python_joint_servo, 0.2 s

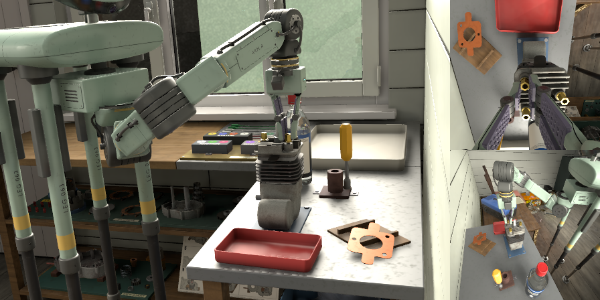R joints 28 109 -63 106 118 -108 -24, 582 204 235, 0 0 -100, -93 -36 0, 12. Torso joints 614. Base. Camera 1313 -813 536, -65 71 -26, 75 66 -8
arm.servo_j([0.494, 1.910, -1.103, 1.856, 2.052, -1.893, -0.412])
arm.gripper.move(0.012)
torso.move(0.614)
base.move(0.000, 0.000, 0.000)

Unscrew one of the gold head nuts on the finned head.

arm.servo_j([0.496, 1.905, -1.091, 1.864, 2.053, -1.902, -0.904])
arm.gripper.move(0.008)
